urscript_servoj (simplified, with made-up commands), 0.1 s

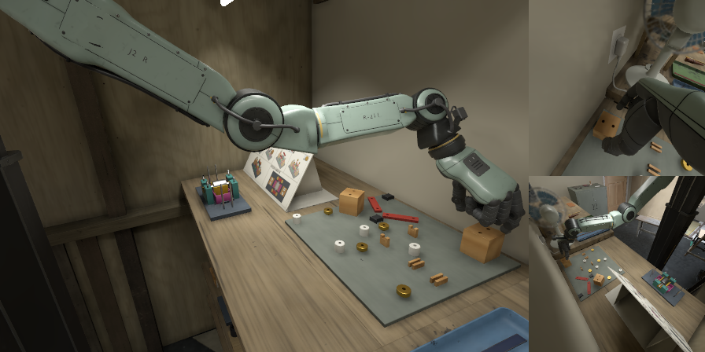R joints -6 47 47 -27 -69 86, 869 14 939, 28 22 -94, 38 -92 -11, 46, tips 20 12 148, 20 100 150, 8 53 90, -13 49 79. Torso joints 711. Base. Camera 383 -501 1277, 6 93 -37, 99 -9 -7
servoj([-0.1064, 0.8173, 0.8194, -0.4693, -1.2124, 1.4942])
rq_move(154)
set_thumb([0.020, 0.012, 0.148])
set_index([0.020, 0.100, 0.150])
set_middle([0.008, 0.053, 0.090])
set_ring([-0.013, 0.049, 0.079])
set_torso([0.711])
set_base([0.000, 0.000, 0.0000])

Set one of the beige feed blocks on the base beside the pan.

servoj([-0.1073, 0.8320, 0.7548, -0.4878, -1.1655, 1.5329])
set_index([0.020, 0.101, 0.150])
set_base([0.000, 0.000, -0.0001])
